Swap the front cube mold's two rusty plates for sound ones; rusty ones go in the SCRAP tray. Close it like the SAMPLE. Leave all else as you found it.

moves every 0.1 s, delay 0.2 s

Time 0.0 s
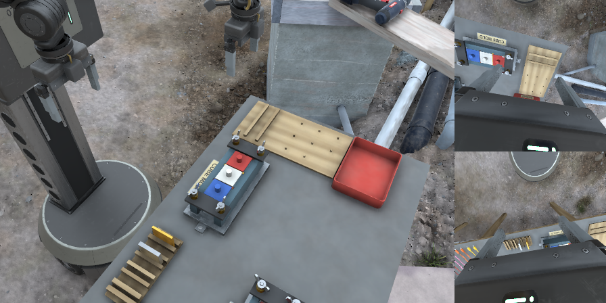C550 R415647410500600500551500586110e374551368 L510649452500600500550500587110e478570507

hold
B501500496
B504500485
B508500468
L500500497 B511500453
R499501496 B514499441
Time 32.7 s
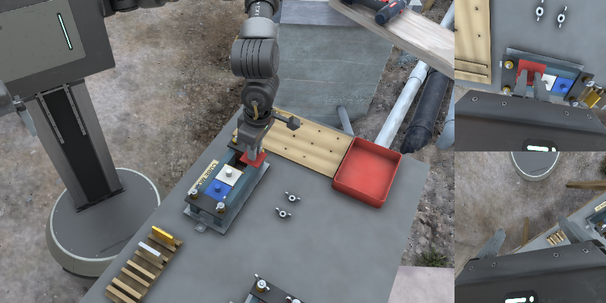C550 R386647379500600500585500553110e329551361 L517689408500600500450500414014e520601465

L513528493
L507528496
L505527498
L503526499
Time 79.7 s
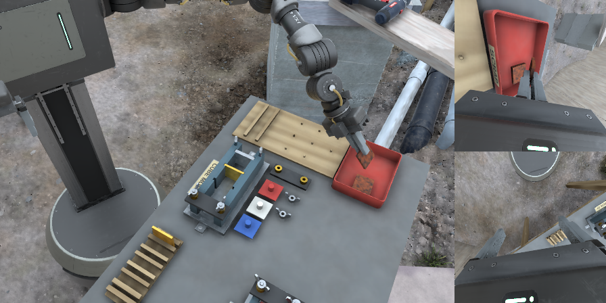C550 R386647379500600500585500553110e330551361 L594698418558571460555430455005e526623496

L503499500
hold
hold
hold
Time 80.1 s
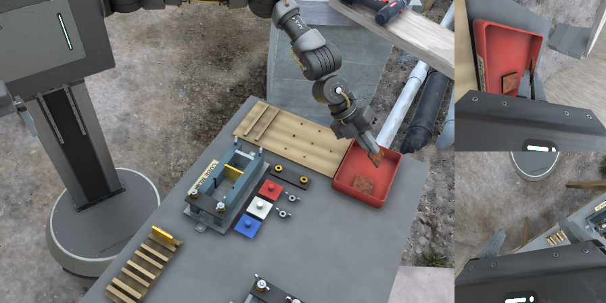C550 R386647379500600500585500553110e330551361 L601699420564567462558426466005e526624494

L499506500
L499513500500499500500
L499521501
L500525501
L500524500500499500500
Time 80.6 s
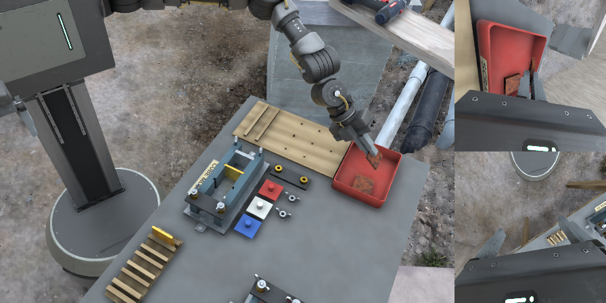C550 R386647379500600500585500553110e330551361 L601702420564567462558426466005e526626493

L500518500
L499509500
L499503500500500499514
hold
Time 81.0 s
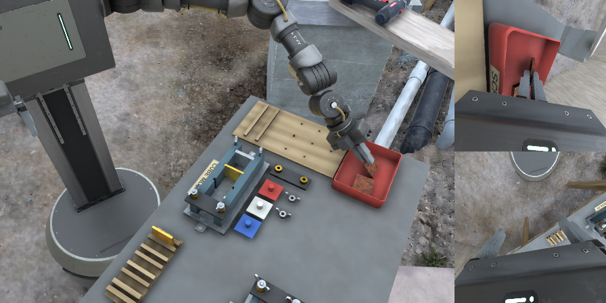C550 R386647379500600500585500553110e330551361 L601711420564567463559426467005e526631490

L500499501500500500500
hold
hold
L497499501
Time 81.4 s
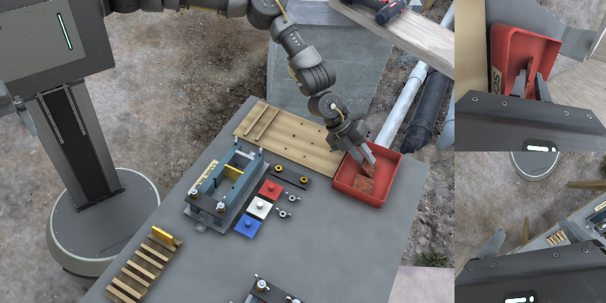C550 R386647379500600500585500553110e330551361 L601711420564567463558426467019e526631490

L495497503
L493495504
L492493505
L492494504
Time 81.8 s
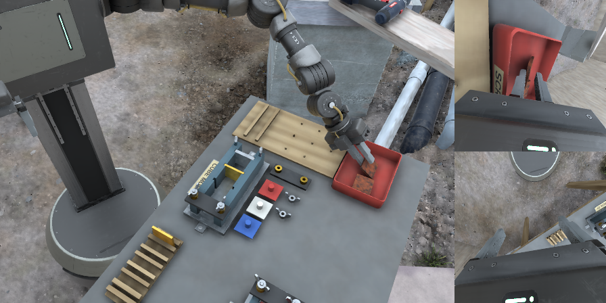C550 R386647379500600500585500553110e330551361 L600711421564567463558426467019e526631491

L493495503
L496498503
hold
L500500500
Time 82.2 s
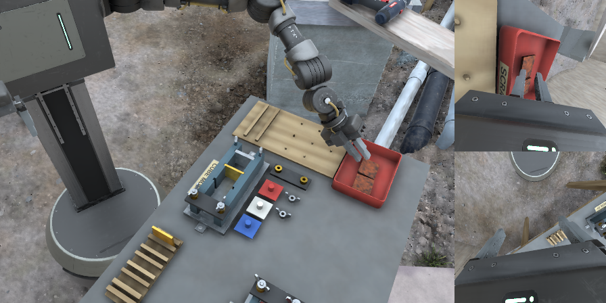C550 R386647379500600500585500553110e330551361 L597709422565567463558426467019e526629495

hold
hold
L498494499
L495487498501502500500
L487481494503505501500
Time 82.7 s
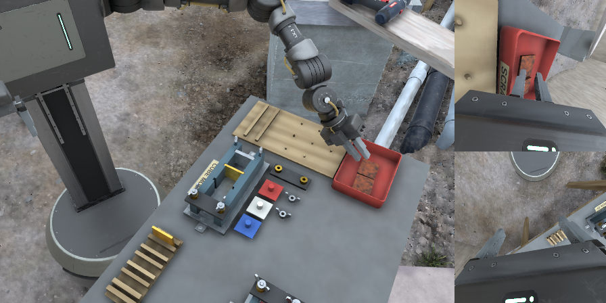C550 R386647379500600500585500553110e330551361 L597708423564567463558426467019e526629496

L477480489505507501511e502482505
L467483484506510502500
L461487480507512502500
L454491478509514503500
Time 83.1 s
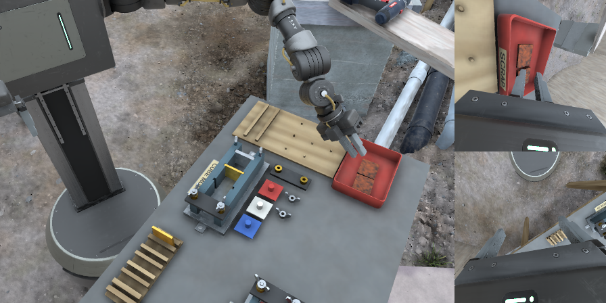C550 R386647379500600500585500553110e330551361 L592702420562569462557427461019e526625498

L449492475510516503500
L447494475510517503500e500487485
L447493474510517503500e500486479
L446493474510517503500e499486476
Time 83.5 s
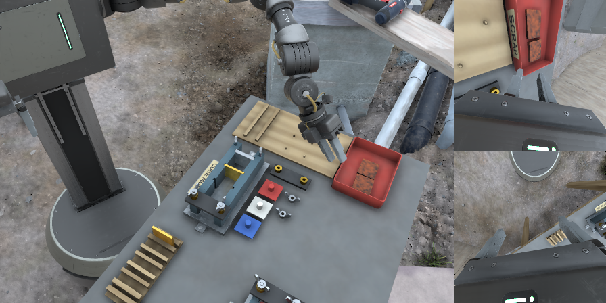C550 R386647379500600500585500553110e330551361 L572697411551576459549436441030e526620496

L446493474510517503500e498485472
L446494475510517503500
L446493475510517503500
L446494476511516503500
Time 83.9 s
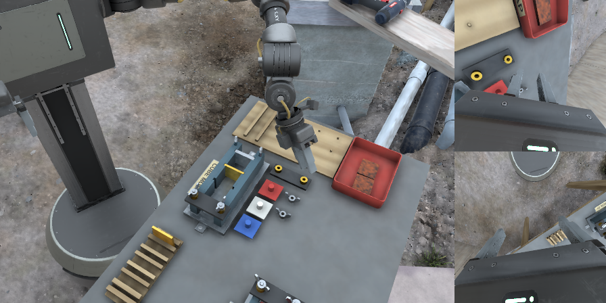C550 R386647379500600500585500553110e330551361 L553695402540582459537445425030e526614488

L446493475511517503500
L447493476510517503500e488484458
L446493476510517503500
L447492477510516503500
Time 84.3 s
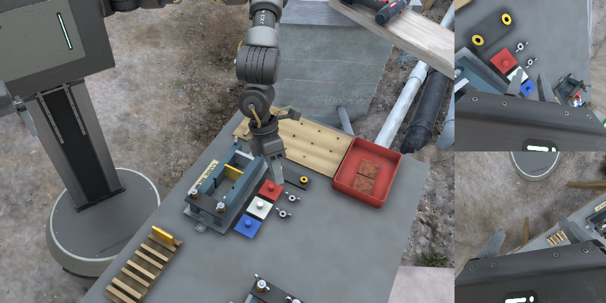C550 R386647379500600500585500553110e330551361 L529692391526590465517460410030e523609473

L447492476510516503500
L448493477510517503500
L449493477510517503500
L452494479509515502500e473488458
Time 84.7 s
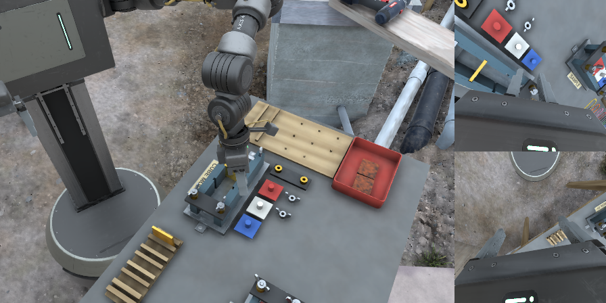C550 R386647379500600500585500553110e330551361 L510689382517594472499471404030e517603456

L455495480509514502500
L459498482508513502500
L461500483508512503500
L464503485507512502500
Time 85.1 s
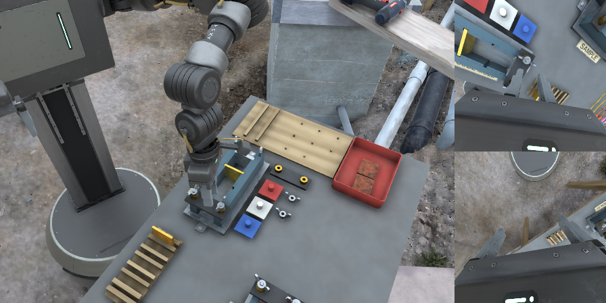C550 R386647379500600500585500553110e330551361 L489687373508598483477485404030e506599440

L466504485506511502500
L469506486506510502500
L471509487506509502500
L474514489505508501500
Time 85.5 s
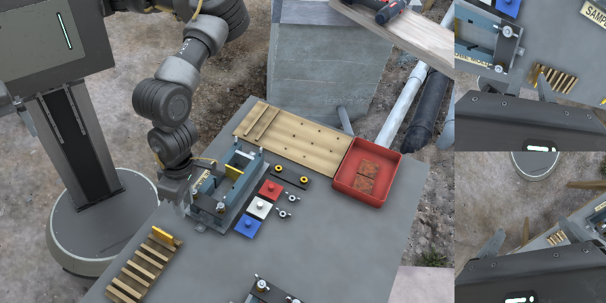C550 R386647379500600500585500553110e330551361 L474688366503600491462493408030e496599427

L478518491504507501500
L483521493503506501500
L488523495502504501500
L493520497
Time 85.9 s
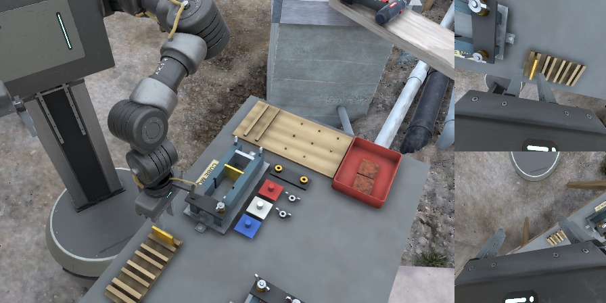C550 R386647379500600500585500553110e330551361 L465693363501600498453498412030e486603418

L497517499500501500500
L500509500
hold
L500500500
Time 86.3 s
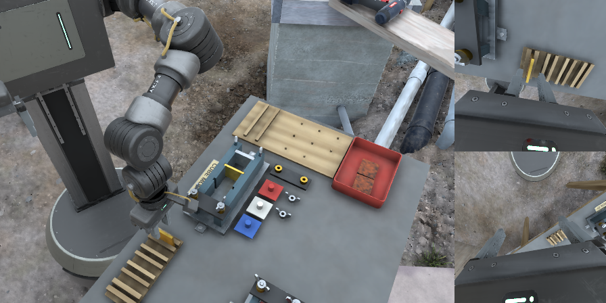C550 R386647379500600500585500553110e330551361 L462701361500600500450500413030e482608414

hold
L500500500
hold
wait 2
L500503501
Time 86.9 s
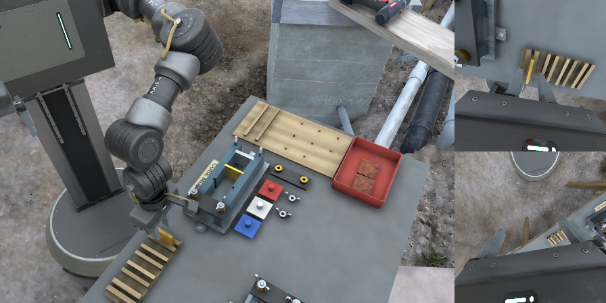C550 R386647379500600500585500553110e330551361 L462702361500600500450500414030e482609414

L500506501
L500513501
L500516501e498507498
L500515501
L500510500
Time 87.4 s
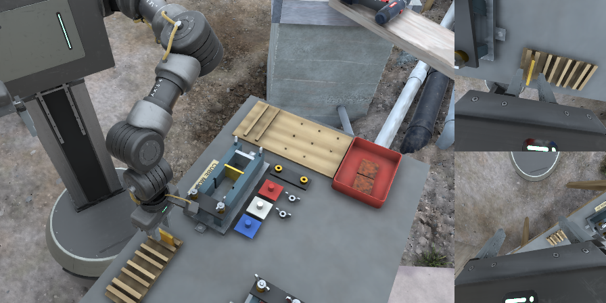C550 R386647379500600500585500553110e330551361 L462704361500600500450500414030e482611414

hold
hold
hold
L500500500500500500470
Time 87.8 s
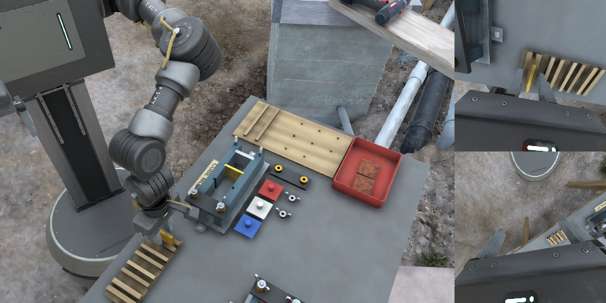C550 R386647379500600500585500553110e330551361 L462709361500600500450500414030e482613413

hold
hold
hold
hold
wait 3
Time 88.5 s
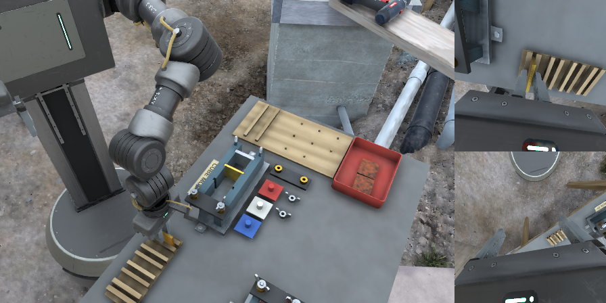C550 R386647379500600500585500553110e330551361 L462709361500600500450500414008e482613413

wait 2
L500493501
L501485501
L502473502
L504465504
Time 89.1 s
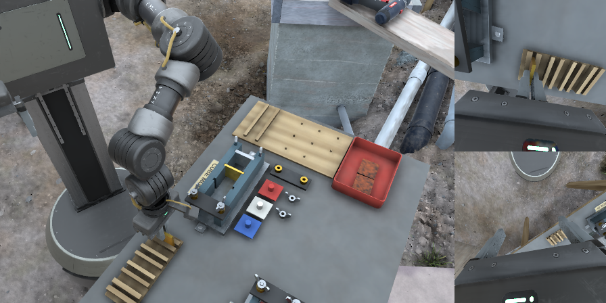C550 R386647379500600500585500553110e330551361 L462708361500600500450500414005e482613413

L508460508
L512460512
L518464517
L523468522
